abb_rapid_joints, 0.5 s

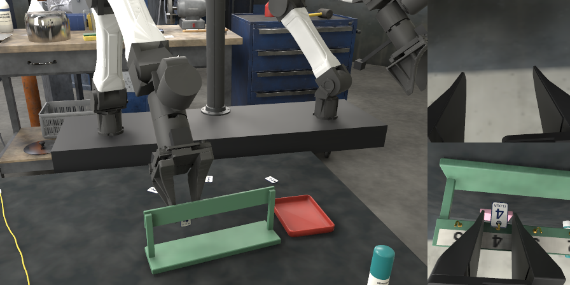R joints 18 22 109 6 96 7, 518 -164 63, 68 11 -72, -16 99 0, 32. L joints -35 -42 137 41 86 1, 256 418 168, 61 33 -72, -54 84 -7, 75. Camera 1062 -222 425, -90 18 -40, 19 98 0
T_ROB_R: MoveAbsJ [18.2,21.7,109.2,5.7,96.4,6.7], vmax, fine, tool0;
T_ROB_R: g_MoveTo 31.6;
T_ROB_L: MoveAbsJ [-34.5,-42.4,137.2,41.4,85.7,1.2], vmax, fine, tool0;
T_ROB_L: g_MoveTo 75.0;

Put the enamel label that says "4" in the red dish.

T_ROB_R: MoveAbsJ [18.1,23.1,105.2,11.5,95.9,6.8], vmax, fine, tool0;
T_ROB_R: g_MoveTo 15.2;
